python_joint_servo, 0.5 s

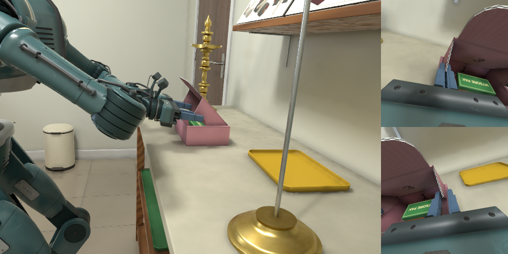R joints 58 18 -92 102 -22 -88 96, 547 -22 892, 98 -5 -18, -6 -100 -2, 16. L joints 47 45 -78 114 -26 -67 93, 556 164 890, 98 0 -18, 1 -100 3, 2. Torso joints 351. Base. Camera 299 -888 1096, 24 94 -25, 97 -24 6
right.servo_j([1.013, 0.319, -1.609, 1.782, -0.391, -1.535, 1.680])
right.gripper.move(0.016)
left.servo_j([0.812, 0.778, -1.357, 1.988, -0.457, -1.173, 1.621])
left.gripper.move(0.002)
torso.move(0.351)
base.move(0.000, 0.000, 0.000)

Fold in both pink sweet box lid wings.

right.servo_j([0.988, 0.332, -1.623, 1.929, -0.416, -1.676, 1.663])
left.servo_j([0.811, 0.775, -1.356, 1.982, -0.465, -1.175, 1.624])
left.gripper.move(0.000)
